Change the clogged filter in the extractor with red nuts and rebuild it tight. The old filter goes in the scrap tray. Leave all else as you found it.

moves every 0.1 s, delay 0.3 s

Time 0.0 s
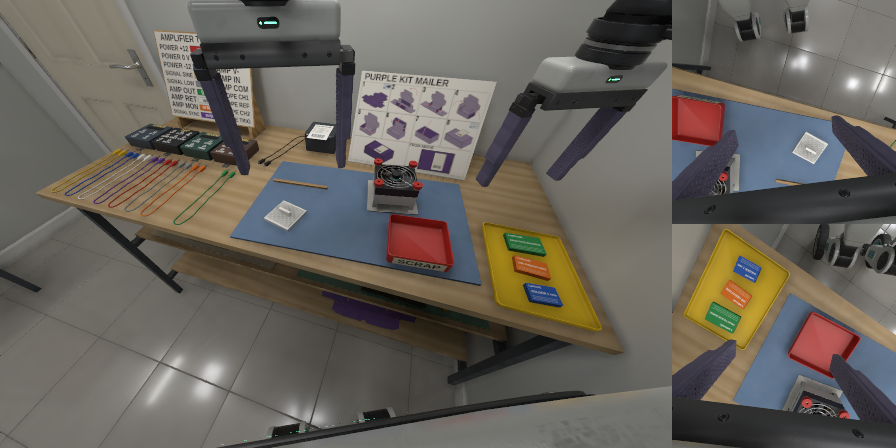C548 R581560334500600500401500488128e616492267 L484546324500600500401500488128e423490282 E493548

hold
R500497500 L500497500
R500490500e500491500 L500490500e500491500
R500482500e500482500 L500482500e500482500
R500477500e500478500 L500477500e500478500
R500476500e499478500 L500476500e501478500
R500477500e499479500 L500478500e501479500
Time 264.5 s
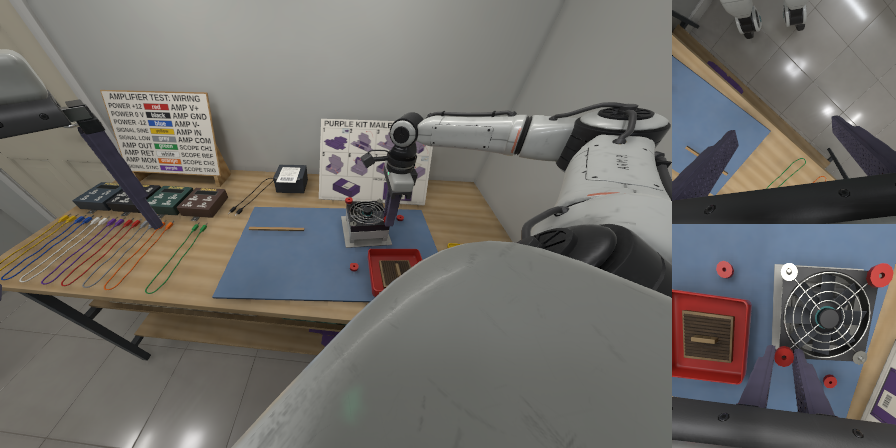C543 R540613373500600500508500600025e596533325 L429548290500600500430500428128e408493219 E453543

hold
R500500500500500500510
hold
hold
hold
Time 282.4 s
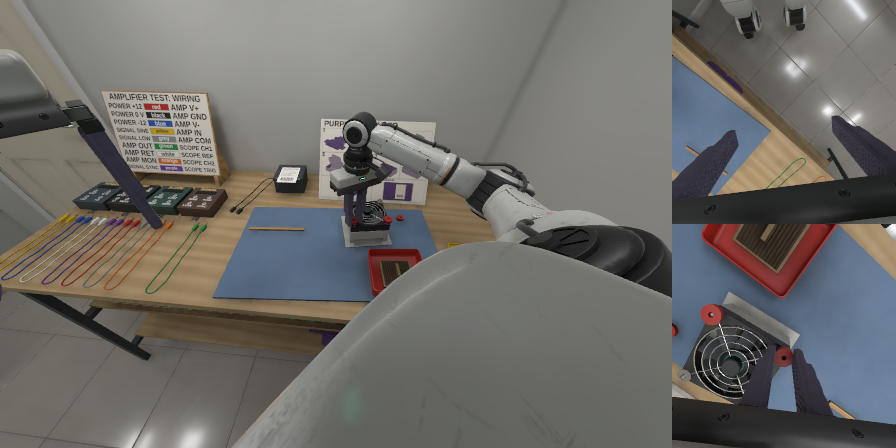C543 R513612371500600500407500464023e576562334 L429548290500600500430500428128e408493219 E453543

R500501500500554500500e499502500
R500502500500553500500e502495501
R500502500500553500500
R500502500500552500500
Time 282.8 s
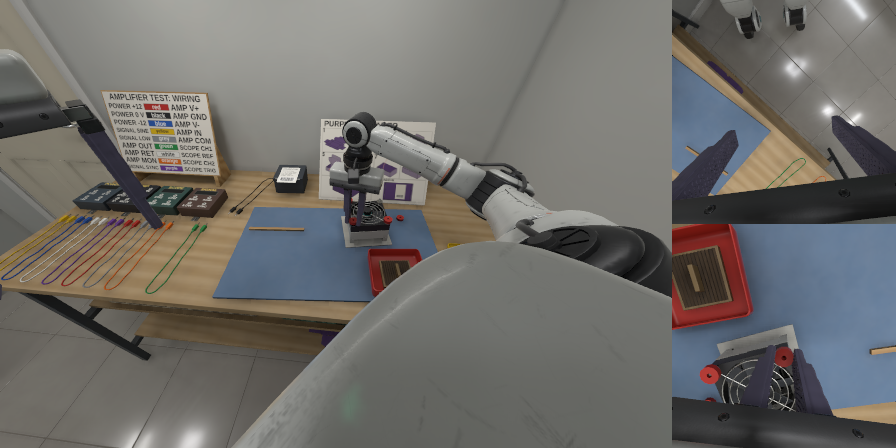C543 R513612371500600500410500543023e576562334 L429548290500600500430500428128e408493219 E453543

R500502500500542500500
R500501500500530500500
R500501500500516500500
R500501500500506500500
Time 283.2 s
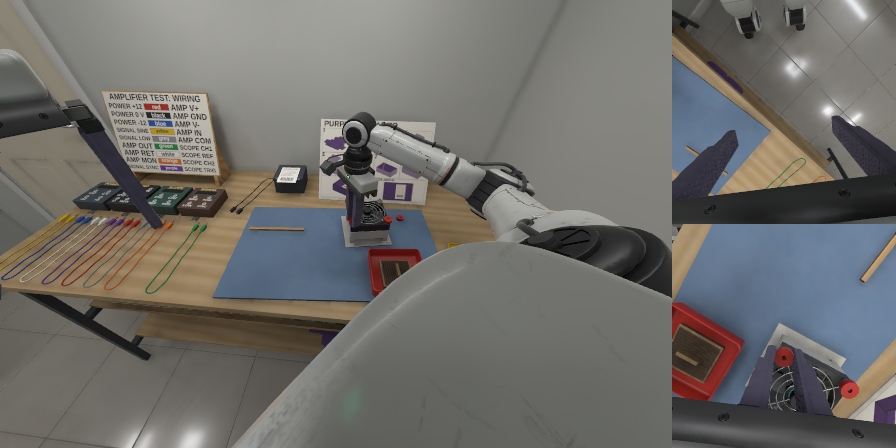C543 R513612372500600500468500595023e576562334 L429548290500600500430500428128e408493219 E453543

R500501500500501500500
hold
R500501500500499500511
hold
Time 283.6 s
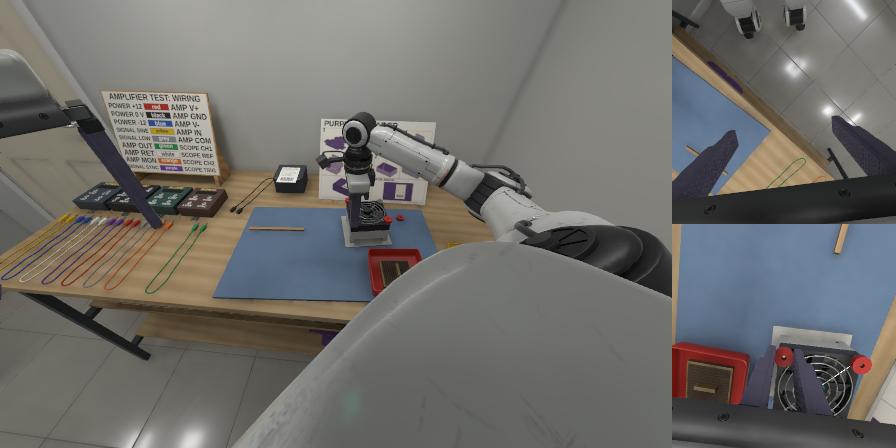C543 R513612371500600500497500600023e575563333 L429548290500600500430500428128e408493219 E453543

hold
hold
R500501500500500500500
R500501500
R500500500500498500500
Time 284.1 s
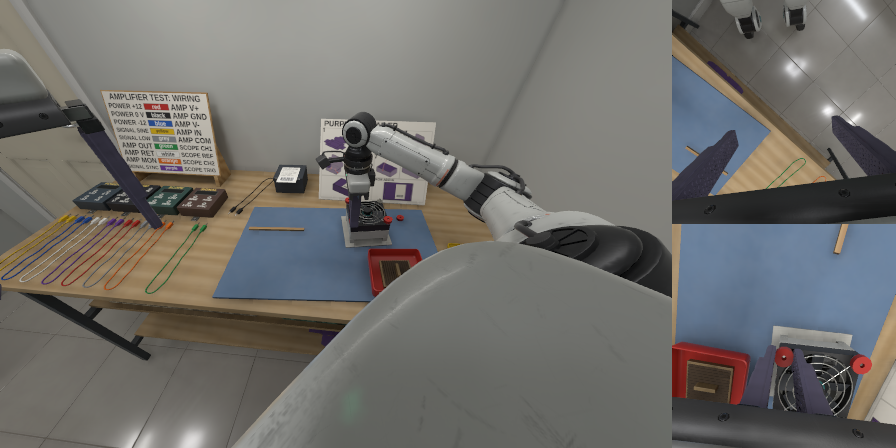C543 R513612371500600500497500600027e575563333 L429548290500600500430500428128e408493219 E453543

R500499500500488500500
R500499500500476500500
R500499500500462500500
R500499501500452500500
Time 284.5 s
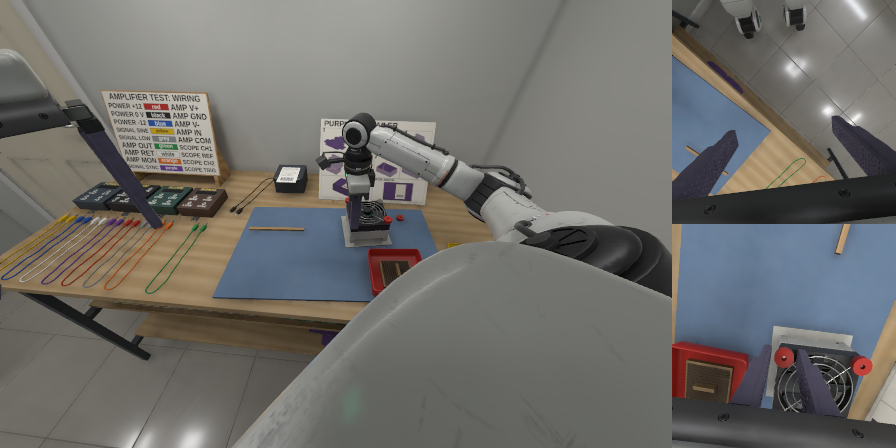C543 R513612371500600500493500600034e575563333 L429548290500600500430500428128e408493219 E453543

R500499501500447500500
R500500500500446500500
R500500499500446500500
R500500500500445500500
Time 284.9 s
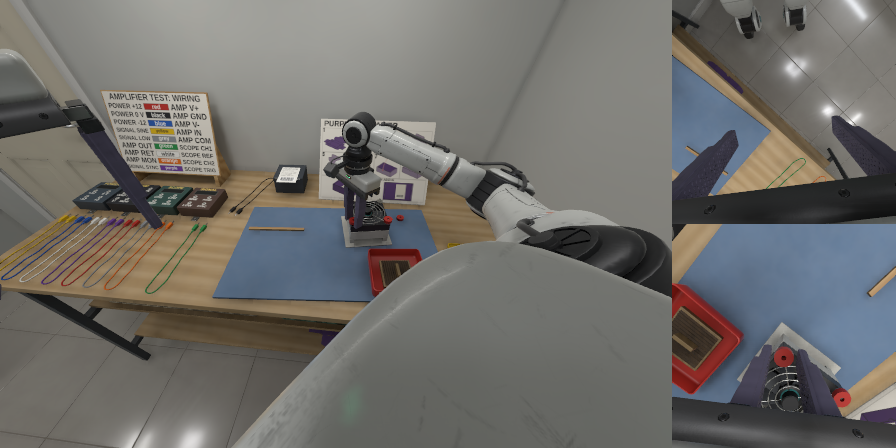C543 R513612372500600500437500578034e576561334 L429548290500600500430500428128e408493219 E453543

R500500501500445500500
R500500500500446500500
R500500500500446500500
R500500500500446500500e501495501
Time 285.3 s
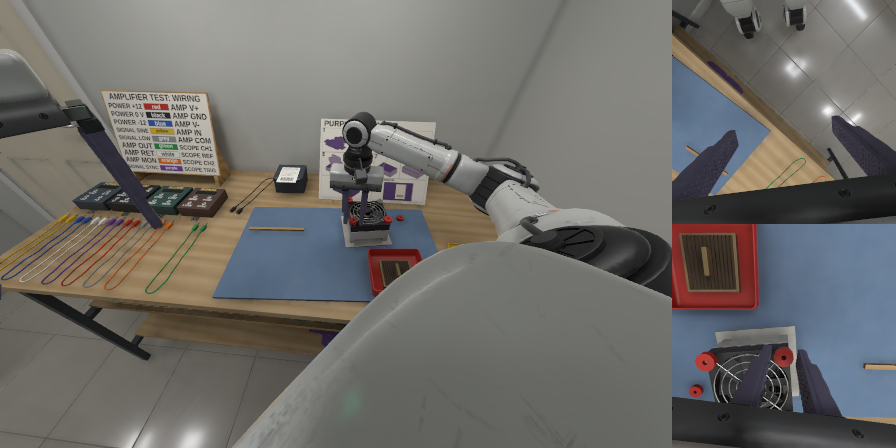C543 R513612372500600500400500505034e577559334 L429548290500600500430500428128e408493219 E453543

R500500500500446500500
R500500500500446500500
R500500500500446499500
R500500500500446500500
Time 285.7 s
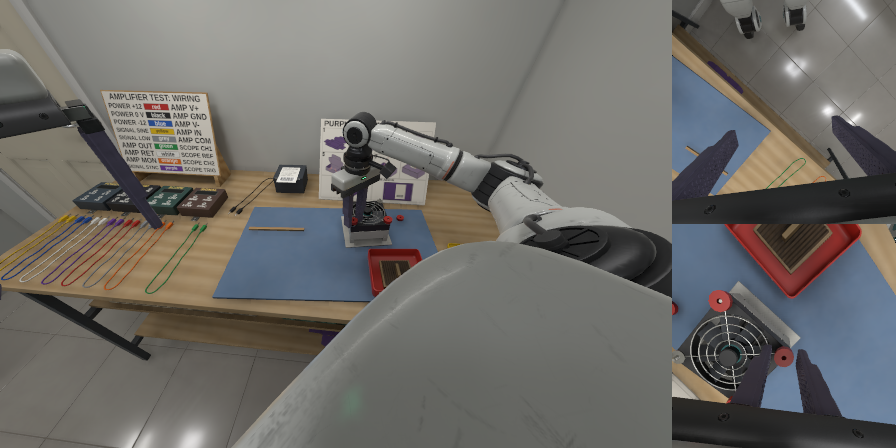C543 R513612371500600500428500430034e577557334 L429548290500600500430500428128e408493219 E453543

R500500500500445500500
R500500500500445500500
R500500500500446500500
R500500500500446500500
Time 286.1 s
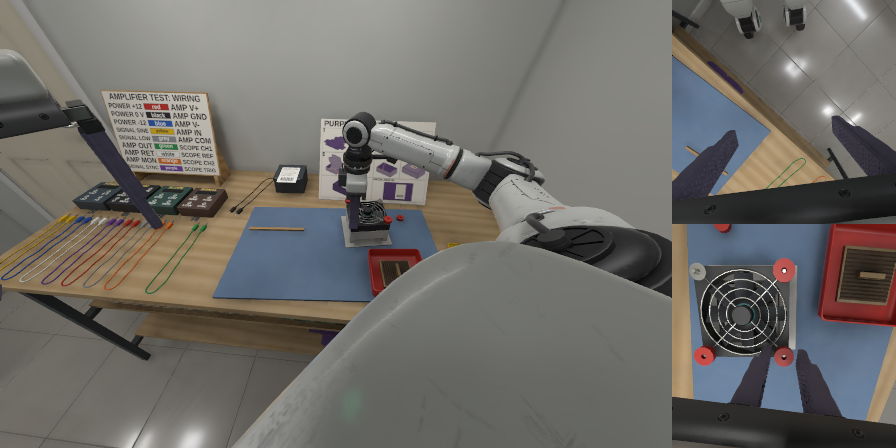C543 R513612371500600500502500400034e578556334 L429548290500600500430500428128e408493219 E453543

R500500500500446500500
R500500500500446500500
R500500500500446500500
R500500500500445501500
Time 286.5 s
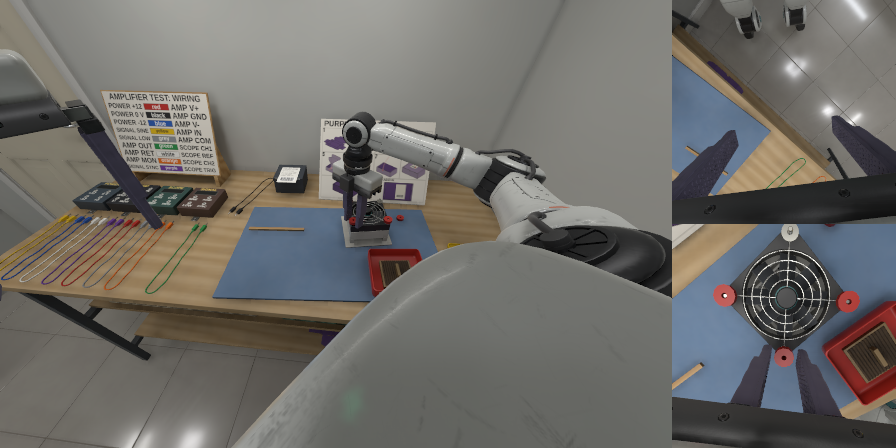C543 R513612371500600500575500434034e578555335 L429548290500600500430500428128e408493219 E453543

R500500500500445501500
R500500500500448500500
R500500500500457500500
R500500500500469500466
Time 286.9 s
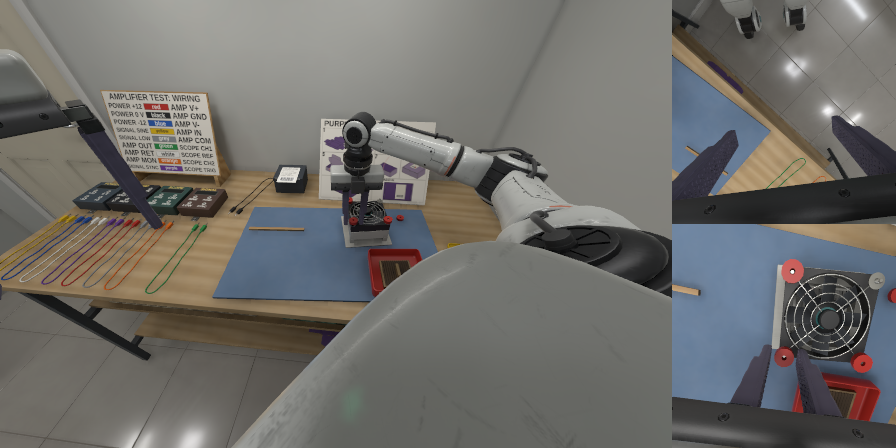C543 R513612371500600500599500511034e578554335 L429548290500600500430500428128e408493219 E453543

R500500500500484500500
R500500500500495500500
hold
hold
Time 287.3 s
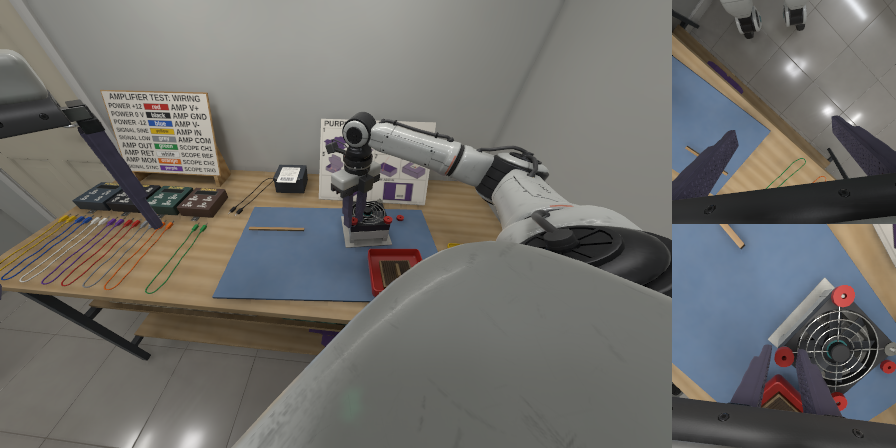C543 R513612371500600500577500563034e578554335 L429548290500600500430500428128e408493219 E453543

hold
R500500500500502500500
R500500500500512500500
R500500500500525500500e501498500
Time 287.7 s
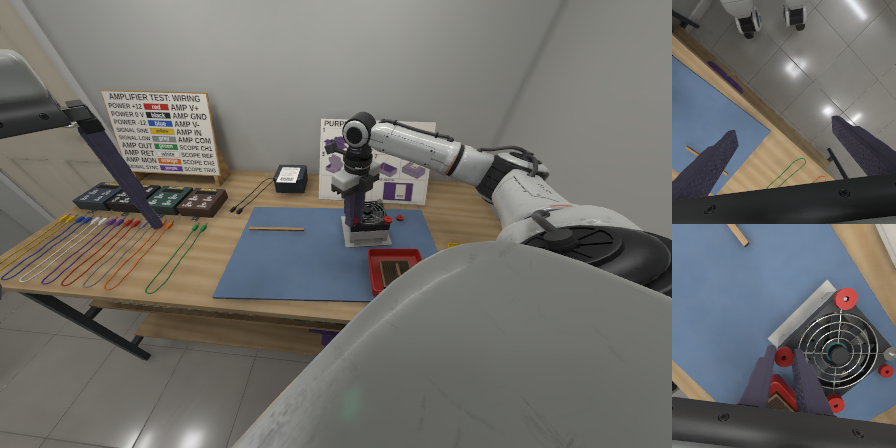C543 R513612371500600500576500565024e578554335 L429548290500600500430500428128e408493219 E453543

R500500500500539500500
R500500500500549500500
R500500500500554500500
R500500500500555500500
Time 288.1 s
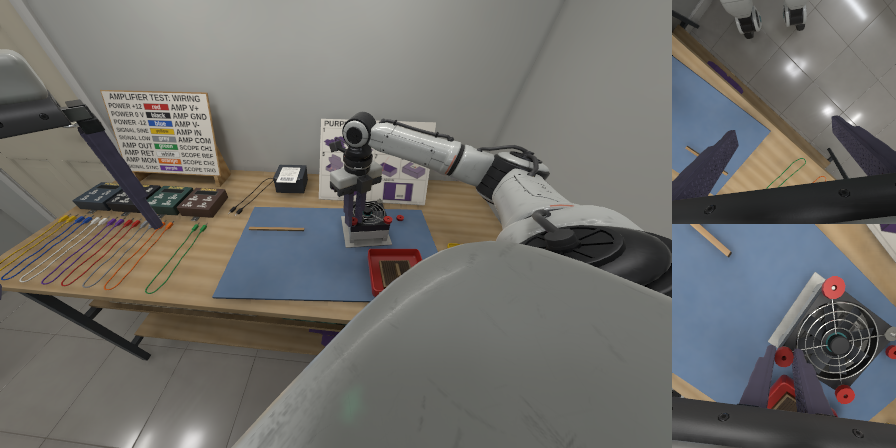C543 R513612371500600500591500542024e578553335 L429548290500600500430500428128e408493219 E453543

R500500500500555500500
R500500500500555500500
R500500500500555500500
R500500500500554500500
